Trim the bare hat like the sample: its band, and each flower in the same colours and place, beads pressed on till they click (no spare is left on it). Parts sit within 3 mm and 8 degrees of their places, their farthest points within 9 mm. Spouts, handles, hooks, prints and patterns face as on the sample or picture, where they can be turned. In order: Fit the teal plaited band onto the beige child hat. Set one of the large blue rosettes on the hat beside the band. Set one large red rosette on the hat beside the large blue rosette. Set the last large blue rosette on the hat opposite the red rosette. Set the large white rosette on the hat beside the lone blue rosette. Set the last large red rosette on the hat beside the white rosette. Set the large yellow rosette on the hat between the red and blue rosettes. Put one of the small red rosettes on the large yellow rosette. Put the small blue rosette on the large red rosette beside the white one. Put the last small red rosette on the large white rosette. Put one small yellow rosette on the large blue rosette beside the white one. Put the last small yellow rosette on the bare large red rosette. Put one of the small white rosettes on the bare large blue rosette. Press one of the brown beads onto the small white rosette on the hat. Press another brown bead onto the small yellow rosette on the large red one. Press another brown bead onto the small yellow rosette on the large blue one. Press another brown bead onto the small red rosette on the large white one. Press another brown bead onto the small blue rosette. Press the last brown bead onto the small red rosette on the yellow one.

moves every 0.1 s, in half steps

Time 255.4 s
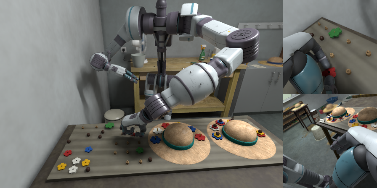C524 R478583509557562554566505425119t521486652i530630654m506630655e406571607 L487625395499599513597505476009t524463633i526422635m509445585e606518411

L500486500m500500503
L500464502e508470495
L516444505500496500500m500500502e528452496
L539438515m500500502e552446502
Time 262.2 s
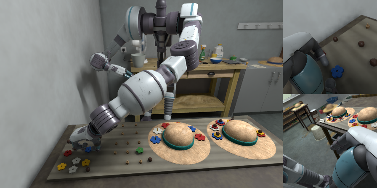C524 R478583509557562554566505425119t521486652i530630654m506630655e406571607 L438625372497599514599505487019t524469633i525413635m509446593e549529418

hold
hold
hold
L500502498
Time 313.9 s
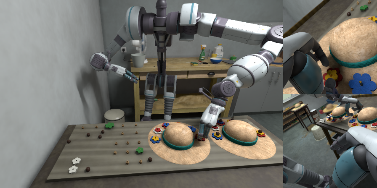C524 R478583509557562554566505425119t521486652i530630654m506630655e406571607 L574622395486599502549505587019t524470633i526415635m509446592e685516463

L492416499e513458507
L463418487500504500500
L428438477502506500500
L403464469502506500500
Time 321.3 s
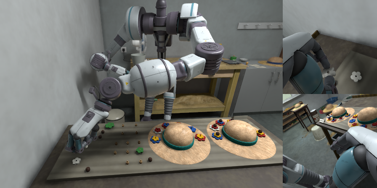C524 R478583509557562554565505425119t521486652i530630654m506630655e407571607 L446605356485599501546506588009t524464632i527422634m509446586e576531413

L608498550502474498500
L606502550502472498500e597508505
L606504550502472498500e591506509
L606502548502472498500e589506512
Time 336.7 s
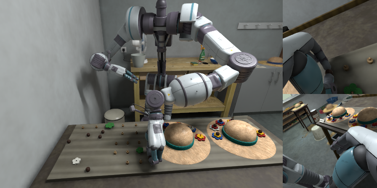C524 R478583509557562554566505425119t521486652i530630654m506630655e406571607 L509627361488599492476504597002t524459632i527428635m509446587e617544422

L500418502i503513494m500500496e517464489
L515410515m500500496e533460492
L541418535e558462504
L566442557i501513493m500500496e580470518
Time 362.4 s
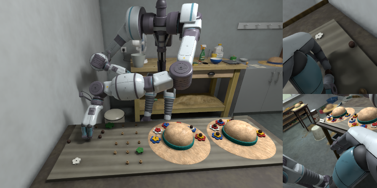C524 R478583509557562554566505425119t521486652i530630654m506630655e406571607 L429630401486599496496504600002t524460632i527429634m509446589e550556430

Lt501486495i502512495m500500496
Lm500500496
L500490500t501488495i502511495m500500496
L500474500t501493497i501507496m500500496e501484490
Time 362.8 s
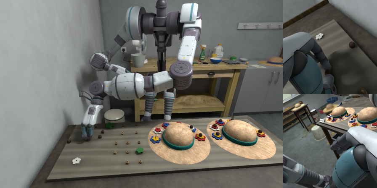C524 R478583509557562554566505425119t521486652i530630654m506630655e406571607 L429629401486599496496504600001t523459633i527428635m509447585e550556430

L512456497t502494498i501506497m500500496e515476481
L532444496i501505497m500500496e534476473
L562454495m500499497e562484471
L588468492t501493497i501507497m500499498e586490470
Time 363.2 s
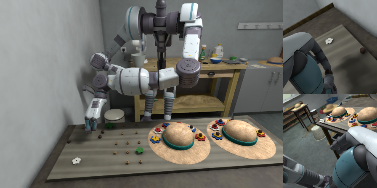C524 R478583509557562554566505425119t521486652i530630654m506630655e406571607 L437619400486599495496504600002t524460633i527428635m509446580e557552425

L605486488t501491496i501508496m500498498e602494474
L611496488t502490496i502509496e609498480
L611498488t502489495i502511494e609496484
L611500488t502487495i502512494e610492490
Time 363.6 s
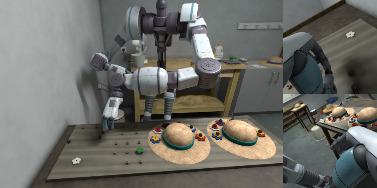C524 R478583509557562554565505425119t521486652i530630654m506630655e407571607 L456618398485599495496505600003t524459633i527428635m509444579e579551421

L611502488t502487494i502512493e610490494
L611500486e608486498
L613502488e609486504
L613500488e609482508
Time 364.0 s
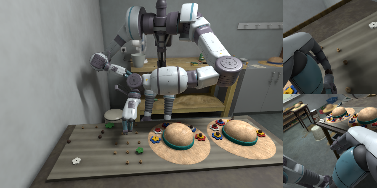C524 R478583509557562554565505425119t521486652i530630654m506630655e407571607 L482618395486599495496505600003t524459633i527428635m509444579e601549421

L611498488t502488495i502511494e607478512
L609504488t502490496i502510495e605478516
L609504488t501493497i501506497m500500499e604476523
L609506488t501495498e602474527
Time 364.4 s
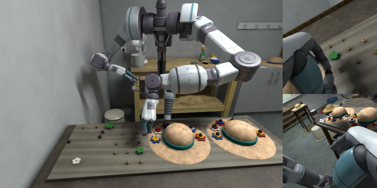C524 R478583509557562554565505425119t521486652i530630654m506630655e407571607 L505618392486599495496505600003t524459633i527428635m509444578e623544424

L601512489e592478529
L585522490e574486527
L556520494t501494498m500500501e547492519
L526512496
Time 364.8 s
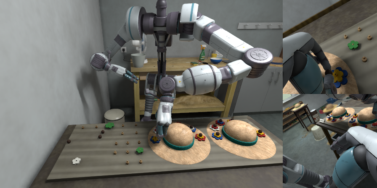C524 R478583509557562554566505425119t521486652i530630654m506630655e406571607 L520622391486599495496505600003t524460633i527428635m509444578e639541429

hold
Lt501493497
hold
L494500500
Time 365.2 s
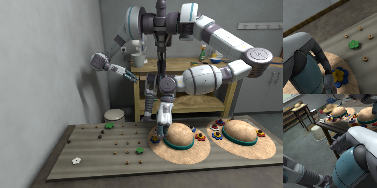C524 R478583509557562554566505425119t521486652i530630654m506630655e406571607 L520622391486599495496504600003t524460633i527428635m509444579e639541430

L486500501
L480502501
L482506499
L490508499
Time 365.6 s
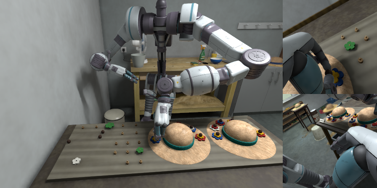C524 R478583509557562554566505425119t521486652i530630654m506630655e406571607 L516622391486599495496504600003t524460633i527428635m509444579e637542429

L496508500
L500508500
L500508500
L500506500
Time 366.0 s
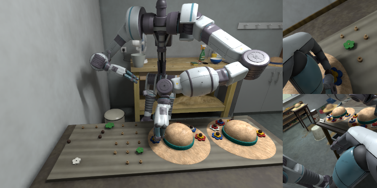C524 R478583509557562554566505425119t521486652i530630654m506630655e406571607 L516624391486599495496504600003t524460633i527428635m509444579e636543429

L500506500
hold
hold
L500500498
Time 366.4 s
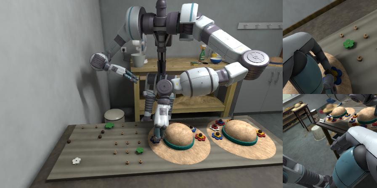C524 R478583509557562554566505425119t521486652i530630654m506630655e406571607 L516625391486599495496504600003t524460633i527428635m509444579e636543429

hold
hold
L500500500
hold
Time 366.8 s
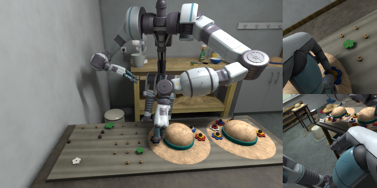C524 R478583509557562554566505425119t521486652i530630654m506630655e406571607 L516625391486599495496504600003t524460633i527428635m509444579e636543429

L500502500
L500506500
L500512500
L500518500
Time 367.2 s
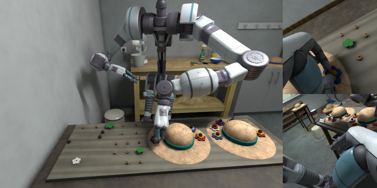C524 R478583509557562554566505425119t521486652i530630654m506630655e406571607 L516626391486599495496505600003t524460632i527428635m509444579e636544429

L500522500
L500526500t502492497i501507497
L502528500t502491498i501509497e494506500
L502528500t502490498i502510496
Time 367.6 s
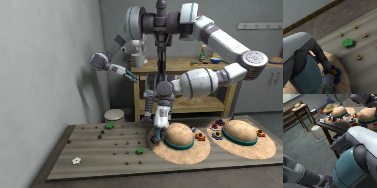C524 R478583510557562554566505425119t521486652i530630654m506630655e407571607 L516627391485599494496505600003t524459631i527428634m509444579e635544430

L502524500t502489497i502511495
L502514500t502487497i502512495
L502504500
L502496500t502488497
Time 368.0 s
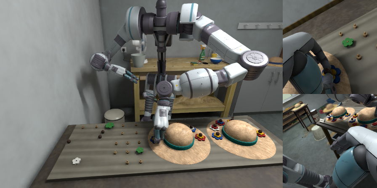C524 R478584509557562554566505425119t521486652i530630654m506630655e406571607 L516626391486599495496504600002t524458631i527428634m509444579e635544429

L500492498
hold
Lt502492498i502509496m500500499
Lt501495499i501506498
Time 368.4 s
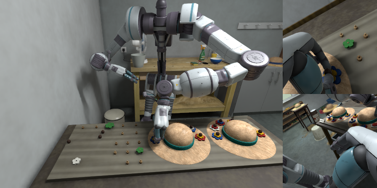C524 R478583509557562554566505425119t521486652i530630654m506630655e406571607 L516625391486599495496505600002t523459632i527428635m509444578e636544429

hold
Lt501496499i500504498
Lt500499499i500502499
Lt500500499i500500499
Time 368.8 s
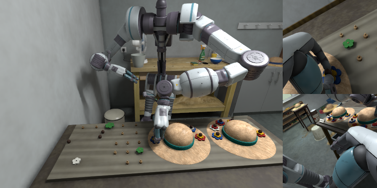C524 R478583509557562554566505425119t521486652i530630654m506630655e406571607 L516625390486599495496504600004t523460633i527428636m509444578e636544429

Lt500500499i500500499
Lt500500499i500499500
Lt500501500i500499500
Lt501503500i500497500
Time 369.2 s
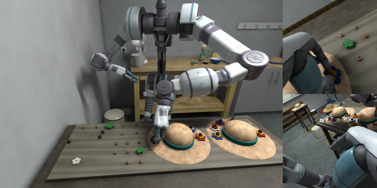C524 R478583509557562554566505425119t521486652i530630654m506630655e406571607 L516625390486599495496504600006t523462632i527426636m509444578e636544429

Lt501505500i499493499m500501505
Lt501504501m500501507
Lt501501501i500496500m500500507
Lt501498501m500500508
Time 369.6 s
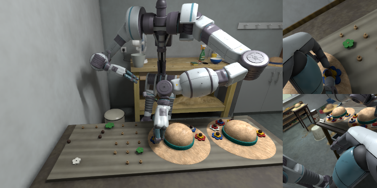C524 R478583509557562554566505425119t521486652i530630654m506630655e406571607 L516625391486599495496504600013t524466633i526420635m509445584e636544429

Lt500498500m500500507
L500498500i500501500m500501506
Lm500500504
hold
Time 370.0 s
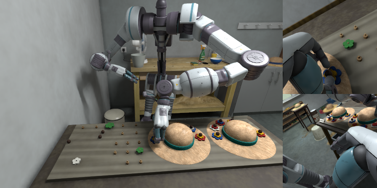C524 R478583509557562554566505425119t521486652i530630654m506630655e406571607 L516625390486599495496504600010t524464633i526420635m509446593e636544429

hold
Lt500499500i500502500
L502500502t500496500i500504500
Li500505500
Lt500496500i500505500
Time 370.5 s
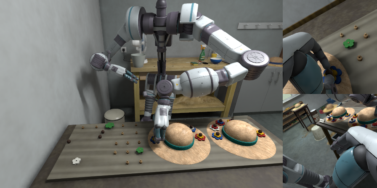C524 R478583509557562554566505425119t521486652i530630654m506630655e406571607 L517625391486599495496504600005t524460633i527425635m509445593e636544429

Lt500497500i500505500
Lt500502500i501505500
Lt500499499i500502499m500500499
Lt501493496i501506496m500500496
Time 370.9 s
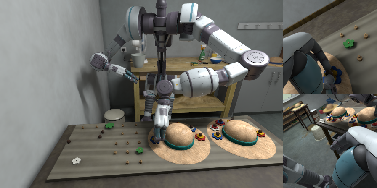C524 R478583509557562554566505425119t521486652i530630654m506630655e406571607 L517625391486599495496504600004t524461633i527428636m509445593e636543429

Lt502487494i502510494
Lt502487494i502510494m500500496
Lt501486495i502512495m500500496
Lm500500496
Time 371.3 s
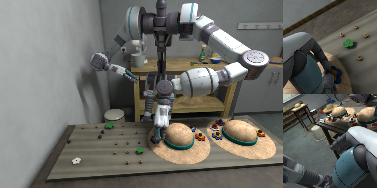C524 R478583509557562554566505425119t521486652i530630654m506630655e406571607 L517625391486599495496504600002t524459632i527428635m509445588e636544429

Li502512494m500500496
L500504500t502487494m500500496
L500508500
L500516500m500500496
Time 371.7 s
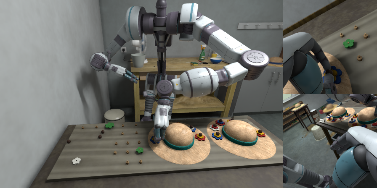C524 R478583509557562554566505425119t521486652i530630654m506630655e406571607 L516625391486599495496505600002t524459633i527428635m509445582e636544429

L500524500
L500530500e492508501
L500532500m500499498
L500532500
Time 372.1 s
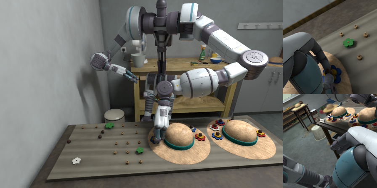C524 R478583510557562554566505425119t521486652i530630654m506630655e407571607 L517626391485599494496505600003t524459631i527428634m509445579e636544430

L500526500
L500514500
L500502500
L500496500
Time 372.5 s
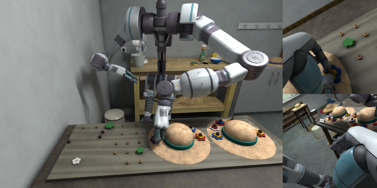C524 R478584509557562554566505425119t521486652i530630654m506630655e407571607 L517626391486599495496504600002t524459632i527427635m509444579e636544429

L500492500
hold
hold
hold
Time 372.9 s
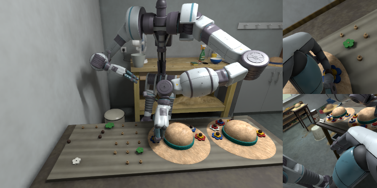C524 R478583509557562554566505425119t521486652i530630654m506630655e406571607 L517625391486599495496505600002t524458632i527427635m509444579e636544429

hold
L500500500t502491496i502510495
Lt500497499i500503499
Lt500501500i500499500
hold
Lt500501500i500499500
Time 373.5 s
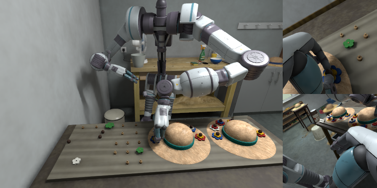C524 R478583509557562554566505425119t521486652i530630654m506630655e406571607 L517625391486599495496505600004t523460633i527426636m509444579e636544429

Lt500501500
Lt500504500i499497500
Lt501508501i499491499m500501505
Lt500506500i499493499m500502509
